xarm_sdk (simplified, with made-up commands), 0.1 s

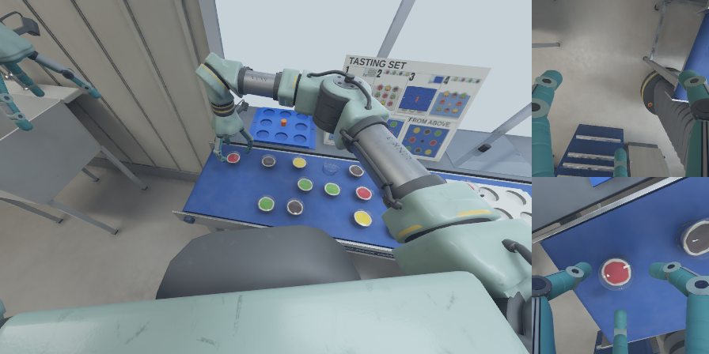R 532 75 68, -1 -1 -100, -91 -41 1, 77, tips 0 -47 146, 40 23 146, -40 23 146. L 520 460 270, 0 0 -100, 39 -92 0, 142, tips 0 82 147, 71 -41 147, -71 -41 147. Base. Camera 100 -2 505, 58 -5 -81, -8 -100 0
right.set_servo_cartesian([532.0, 74.6, 68.2, 179.4, -0.1, -66.0])
right.set_gripper_position(460)
right.move_thumb(0.0, -46.7, 146.3)
right.move_index(40.0, 23.5, 146.0)
right.move_middle(-40.1, 23.0, 146.2)
left.set_servo_cartesian([519.9, 459.9, 269.7, -179.9, -0.1, 23.2])
left.set_gripper_position(850)
left.move_thumb(0.0, 82.0, 146.6)
left.move_index(71.1, -41.0, 146.5)
left.move_middle(-71.1, -41.0, 146.5)
base.move(0.0, 0.0, 0.0)

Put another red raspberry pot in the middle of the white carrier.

right.set_servo_cartesian([535.0, 80.8, 55.7, 179.9, 0.0, -66.0])
right.set_gripper_position(463)
right.move_thumb(0.0, -46.9, 146.3)
right.move_index(40.3, 23.7, 146.1)
right.move_middle(-39.7, 23.5, 146.2)
left.set_servo_cartesian([519.9, 459.1, 270.0, -179.9, -0.1, 23.2])
base.move(0.0, 0.1, 0.0)
